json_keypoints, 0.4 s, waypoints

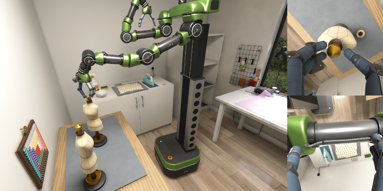R 253 -230 1625, 0 0 -100, 100 0 0, 126, tips 0 -75 146, 12 74 147, -12 74 147. L 831 278 1234, -2 18 -98, 81 -57 -12, 31, tips 0 25 146, 12 -23 147, -12 -23 146. Base. Camera 707 1148 1599, -24 -87 -43, -96 29 -5
{"right": {"points": [252.8, -229.4, 1745.4, 179.5, -229.5, 1625.6, 325.6, -229.5, 1625.3], "thumb": [0.0, -74.9, 145.6], "index": [11.5, 73.7, 146.7], "middle": [-11.5, 73.7, 146.7]}, "left": {"points": [832.9, 256.3, 1351.6, 851.6, 263.0, 1230.5, 810.1, 292.2, 1236.5], "thumb": [0.0, 25.0, 145.6], "index": [11.5, -23.2, 146.6], "middle": [-11.5, -23.2, 146.4]}, "base": [0.0, 0.0, 0.000]}

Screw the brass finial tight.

{"right": {"points": [252.8, -229.3, 1745.4, 179.6, -229.4, 1625.5, 325.7, -229.5, 1625.3]}, "left": {"points": [831.4, 256.0, 1349.7, 846.7, 265.5, 1229.1, 811.9, 290.2, 1234.3], "thumb": [0.0, 20.0, 145.6], "index": [11.5, -18.7, 146.6], "middle": [-11.5, -19.2, 146.4]}, "base": [-0.1, 0.0, 0.000]}
